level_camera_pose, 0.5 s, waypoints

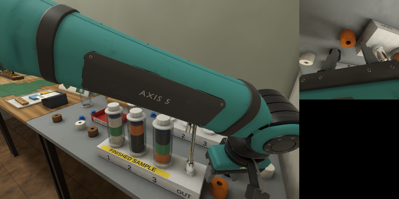R 186 335 286, -1 94 34, -100 0 -5, 58. Camera 396, 0 37 93, 100 1 0
R547584322499594534400500495058

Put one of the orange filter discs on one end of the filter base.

R547587321492594533403500477054
